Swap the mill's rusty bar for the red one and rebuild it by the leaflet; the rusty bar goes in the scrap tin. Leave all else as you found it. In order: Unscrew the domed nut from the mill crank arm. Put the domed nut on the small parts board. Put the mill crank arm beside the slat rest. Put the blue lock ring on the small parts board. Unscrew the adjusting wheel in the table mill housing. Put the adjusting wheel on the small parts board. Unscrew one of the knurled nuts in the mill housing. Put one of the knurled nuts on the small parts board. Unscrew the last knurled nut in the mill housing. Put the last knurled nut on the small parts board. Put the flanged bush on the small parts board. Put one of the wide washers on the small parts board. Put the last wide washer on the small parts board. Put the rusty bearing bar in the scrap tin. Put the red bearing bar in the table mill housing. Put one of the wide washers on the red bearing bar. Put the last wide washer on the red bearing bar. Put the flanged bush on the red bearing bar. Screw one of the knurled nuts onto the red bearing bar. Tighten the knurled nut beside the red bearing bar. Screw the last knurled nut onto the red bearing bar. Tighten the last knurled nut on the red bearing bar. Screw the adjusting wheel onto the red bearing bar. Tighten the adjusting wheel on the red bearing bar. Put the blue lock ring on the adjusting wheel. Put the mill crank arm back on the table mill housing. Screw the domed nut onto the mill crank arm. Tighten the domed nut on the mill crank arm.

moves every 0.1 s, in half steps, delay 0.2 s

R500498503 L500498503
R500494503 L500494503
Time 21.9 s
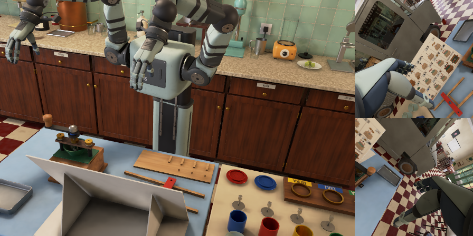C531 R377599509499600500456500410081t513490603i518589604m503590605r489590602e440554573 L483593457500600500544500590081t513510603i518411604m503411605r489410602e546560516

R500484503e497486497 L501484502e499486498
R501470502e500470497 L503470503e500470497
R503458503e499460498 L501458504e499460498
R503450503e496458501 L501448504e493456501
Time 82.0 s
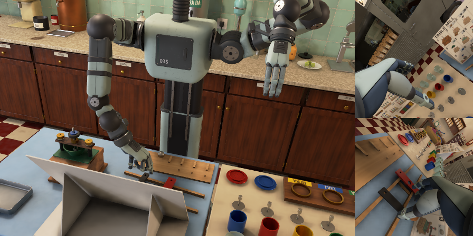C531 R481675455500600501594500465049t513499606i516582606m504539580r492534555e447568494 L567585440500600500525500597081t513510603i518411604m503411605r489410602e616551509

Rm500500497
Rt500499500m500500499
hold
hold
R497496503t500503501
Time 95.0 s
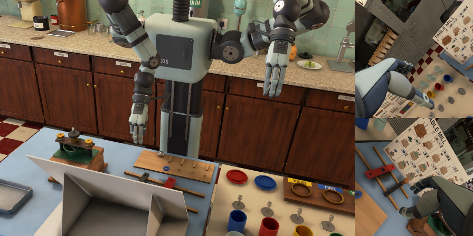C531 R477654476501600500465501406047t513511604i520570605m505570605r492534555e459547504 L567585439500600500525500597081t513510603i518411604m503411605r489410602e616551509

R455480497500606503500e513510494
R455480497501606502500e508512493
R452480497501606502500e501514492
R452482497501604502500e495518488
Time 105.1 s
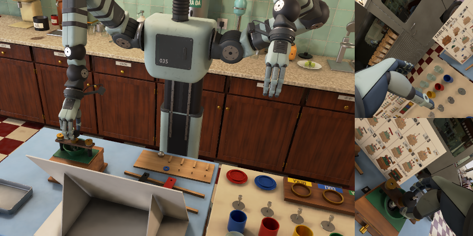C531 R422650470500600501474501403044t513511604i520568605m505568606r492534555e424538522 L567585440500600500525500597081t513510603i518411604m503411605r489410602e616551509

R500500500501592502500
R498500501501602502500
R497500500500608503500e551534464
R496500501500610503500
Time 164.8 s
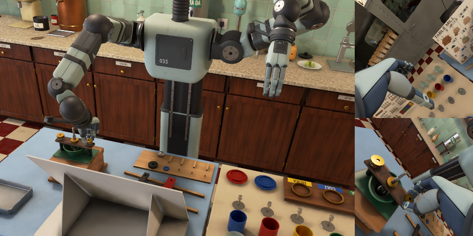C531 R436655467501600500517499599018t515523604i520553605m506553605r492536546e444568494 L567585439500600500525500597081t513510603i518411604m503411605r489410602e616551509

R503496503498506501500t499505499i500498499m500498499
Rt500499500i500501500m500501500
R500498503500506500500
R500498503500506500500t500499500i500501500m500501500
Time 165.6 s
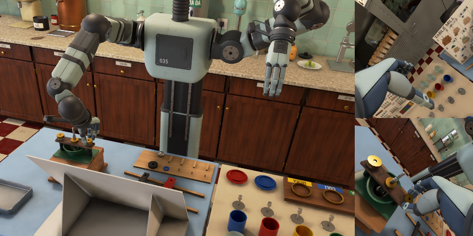C531 R436655467500600500524500597022t515521605i520556606m506555605r492536546e442568495 L568585440500600500525500597081t513510603i518411604m503411605r489410602e616551509

R497500505500610500500t498497500i500504500r500497506
R500498503500610500500t498500500r500498505
R503498503500608500500r500500504
R503498503500608500500r500501503
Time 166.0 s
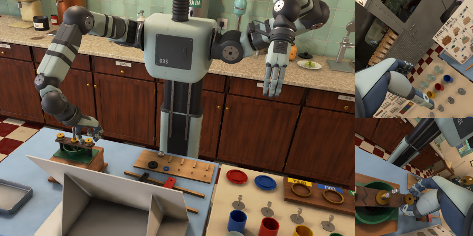C531 R436655467500600500583500555033t514516605i519563606m506561605r492534551e426563502 L567585440500600500525500597081t513510603i518411604m503411605r489410602e616551509

R500498503498608501500
R498498501498608501500
R498500501500608500500r500500501e479466545
R500500503500610500500
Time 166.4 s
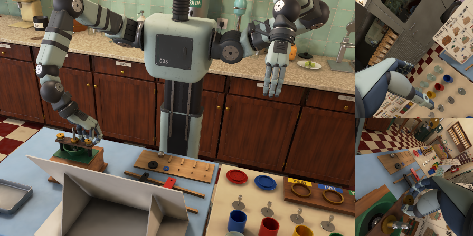C531 R436655467500600500597500476032t513517605i520562606m506561605r492534555e417554513 L567585440500600500525500597081t513510603i518411604m503411605r489410602e616551509

R500498503498608501500
R498498501500606503500
R500498500501604502500e551476482
R500498500498594501500e547486478
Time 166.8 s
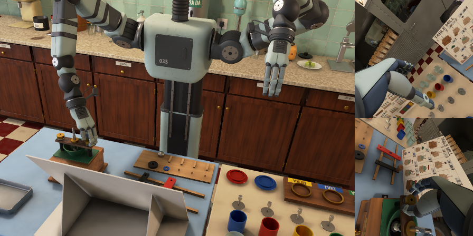C531 R436655467500600500549500413032t513517605i520562606m506561605r492534556e415546520 L567585440500600500525500597081t513510603i518411604m503411605r489410602e616551509

R500498500498584501500e563492466
R497498500500580503500
R497500500500578503500e598502454
R500500500498580501500e574516459
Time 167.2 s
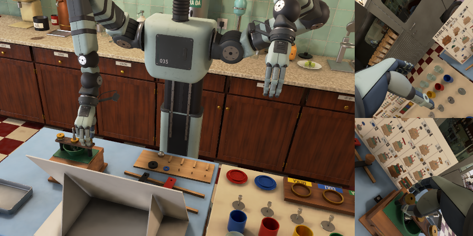C531 R436655467501600500479501402032t513517605i520562606m506561605r492534556e426542516 L567585440500600500525500597081t513510603i518411604m503411605r489410602e616551509

R500500500500586500500
R497500500501598502500
R497500500501608502500
R498500501500610503500
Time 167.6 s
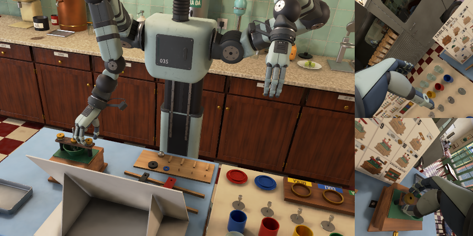C531 R436655467500600500427500432032t513517605i520562606m506561605r492534556e444544507 L568585440500600500525500597081t513510603i518411604m503411605r489410602e616551509

R498500501500610503500
R498500501500610500500
R498500501500608500500
R497500503501608502500
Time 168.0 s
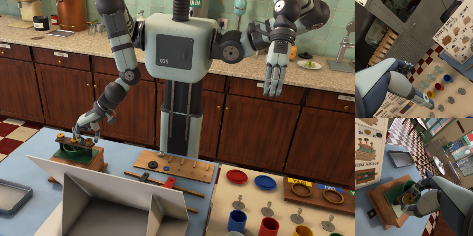C531 R436655467500600500402500518032t513517605i520562606m506561605r492534556e453555499 L568585440500600500525500597081t513510603i518411604m503411605r489410602e616551509

R498500504500608500500
R498500504498608501500e498554480
R498500504498608501500
R501498504500608500500e469534492
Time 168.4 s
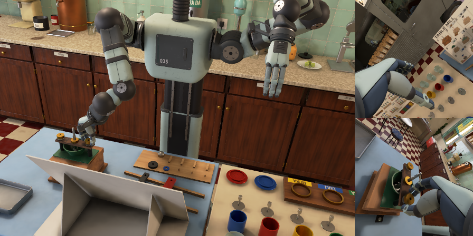C531 R436655467500600500447500585032t513517605i520562606m506561605r492534556e452567494 L567585439500600500525500597081t513510603i518411604m503411605r489410602e616551509

R500500506500608500500
R498500507500606500500e407516512
R497502505499586498500
R497498505499544498500
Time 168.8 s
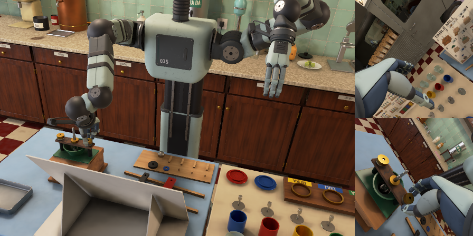C531 R436655466499600500516500599032t513517605i520562606m506561605r492534556e445572493 L568586440500600500525500597081t513510603i518411604m503411605r489410602e616551509

R501498504500512500500
hold
hold
hold
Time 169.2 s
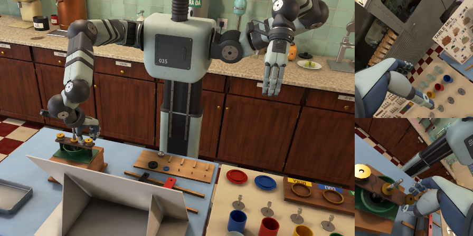C531 R436655467500600500553500584032t513517605i520562606m506561605r492534556e432574496 L567585440500600500525500597081t513510603i518411604m503411605r489410602e616551509

Rt500502500i500498500m500499500
Rt500505500i500494500m500495500
Rt500505500
Rt500505500i500494500m500495500
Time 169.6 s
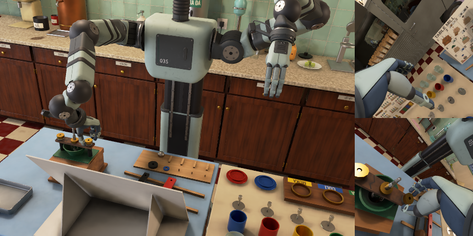C531 R436655466500600500553500585032t513517605i520562606m506561605r492534556e432574496 L568585439500600500525500597081t513510603i518411604m503411605r489410602e616551509

Rt500505500i500494500m500495500
Ri500496500m500495500
Rt500502499m500499499
Rt500508497i499495498m499498498r500500499
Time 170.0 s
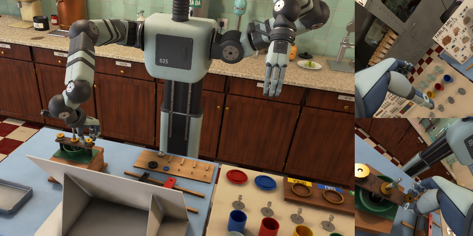C531 R436655467500600500553500585020t513522605i521555606m506555606r492534556e432574496 L568585440500600500525500597081t513510603i518411604m503411605r489410602e616551509

Rt501514495i498492497m499495497r500500497
Rt501516495i498491497m499493498
R498498504500496500500
R498498504500458500500i499490497m500494498r500500498
R500498503499416498500r500500498
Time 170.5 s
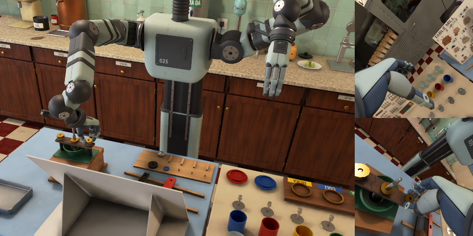C531 R436655467500600500552500585018t512524604i520555606m505554605r492534553e432573496 L567585439500600500525500597081t513510603i518411604m503411605r489410602e616551509

R500498503500396500500r500500498
R500498503500390500500
R497496503500390500500t501514496r500500498
R497496503499390498500e564450518
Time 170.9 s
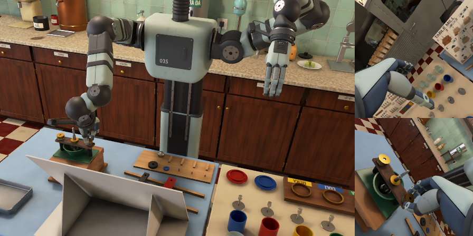C531 R436655467500600500493500600018t513524604i521555606m505554605r492534551e447569493 L568585440500600500525500597081t513510603i518411604m503411605r489410602e616551509

R497498503499390498500
R498498504499392498500r500501498e525454523
R500498503500392500500e490460519
R498498501502392499500
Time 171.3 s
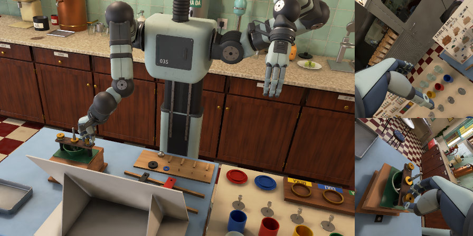C531 R436655467500600500421500561018t513524604i521554605m505554605r492534549e460558497 L568585440500600500525500597081t513510603i518411604m503411605r489410602e616551509

R498498501500390497500e490458525
R500498503499390498500r500501499
R500498503499390498500
R503498503499392498500
